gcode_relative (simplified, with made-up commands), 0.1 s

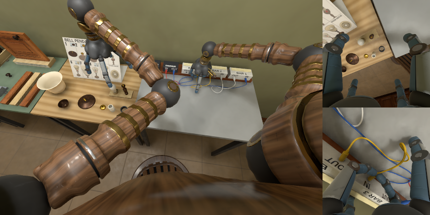R 713 -406 40, 15 -5 -99, 32 95 0, 1, tips 0 -10 163, 122 0 174, 2 11 163, -127 0 172. L 656 166 288, 0 0 -100, 0 -100 0, 195, tips 0 110 179, 110 0 179, 0 -110 179, -110 0 179. Base. Camera 99 -15 800, 47 -8 -88, -18 -98 0

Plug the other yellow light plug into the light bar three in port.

T1 G91 G1 X0.9 Y-0.6 Z0.3 A0.0 B0.0 C0.0 S0.0
